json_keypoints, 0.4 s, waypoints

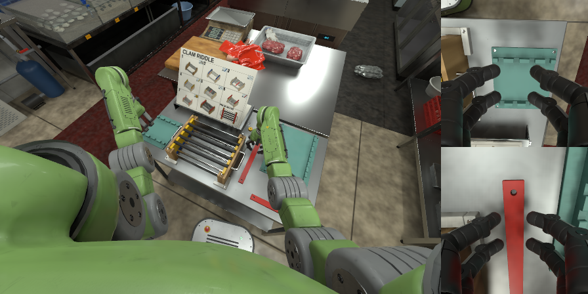R 560 -73 29, 0 0 -100, -24 -97 0, 29, tips 19 -23 146, 18 22 146, -18 22 147, -18 -22 147. L 478 482 167, 0 0 -100, 24 97 0, 34, tips 18 25 147, 18 -25 147, -18 -24 146, -18 25 147. Base. Head 13 60. Camera 99 17 781, 49 11 -87, 23 -97 0
{"right": {"points": [560.8, -73.1, 149.0, 566.0, -49.8, 28.9, 554.4, -97.1, 29.1], "thumb": [18.6, -22.7, 146.3], "index": [18.4, 22.0, 146.3], "middle": [-18.4, 21.8, 146.6], "ring": [-18.4, -21.9, 146.6]}, "left": {"points": [477.5, 482.5, 287.3, 484.0, 508.1, 167.2, 471.1, 456.0, 167.4], "thumb": [18.4, 25.1, 147.0], "index": [18.4, -24.5, 146.6], "middle": [-18.4, -24.5, 146.5], "ring": [-18.4, 25.1, 146.7]}, "base": [0.0, 0.0, 0.000], "head": [0.228, 1.045]}

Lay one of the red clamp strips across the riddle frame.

{"right": {"points": [560.7, -72.8, 126.8, 567.4, -45.0, 6.8, 553.7, -100.8, 6.9], "thumb": [18.6, -26.6, 146.2], "index": [18.4, 27.0, 146.2], "middle": [-18.4, 26.8, 146.6], "ring": [-18.4, -26.9, 146.6]}, "left": {"points": [477.7, 482.7, 287.2, 484.2, 508.5, 167.1, 471.2, 456.0, 167.3], "thumb": [18.4, 24.5, 146.6], "index": [18.4, -25.2, 146.7], "middle": [-18.4, -25.2, 146.6], "ring": [-18.4, 25.5, 146.8]}, "base": [0.1, 0.0, 0.000], "head": [0.226, 1.042]}
